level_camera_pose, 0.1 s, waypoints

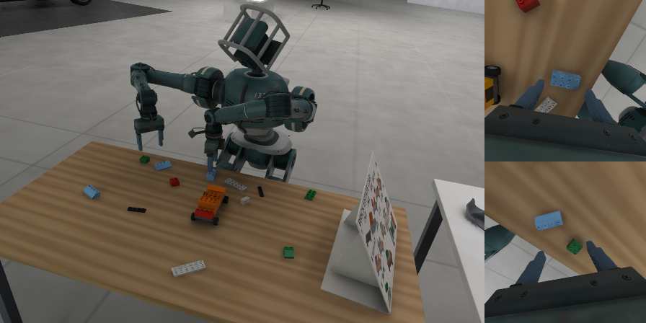R -329 738 1349, 0 100 0, -82 0 -58, 79. L -64 766 1279, 0 100 0, 15 0 99, 79. Base. Camera 828, 4 50 86, 100 -7 0
R418684587500600500418500442079 L484692570500600500515500599079 B500500500

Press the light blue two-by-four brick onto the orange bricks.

R418684587500600500419500442079 L484693570500600500514500599079
